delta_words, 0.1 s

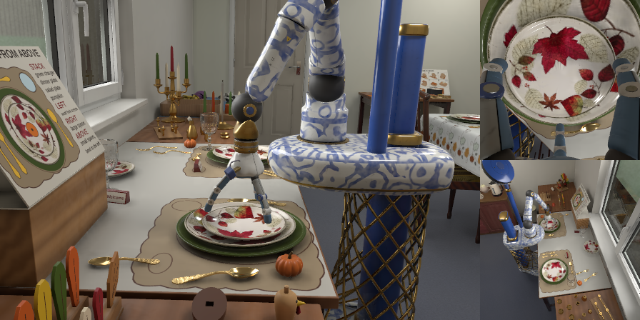R 19 390 1017, 0 100 0, -58 0 81, 142, tips 0 -91 142, 79 46 142, -79 46 142. Base. Camera 457, 0 25 97, 100 -2 0

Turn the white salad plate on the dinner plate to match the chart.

R right 1 down 6 cw 10t500500500i500500500m499501500 B500500500
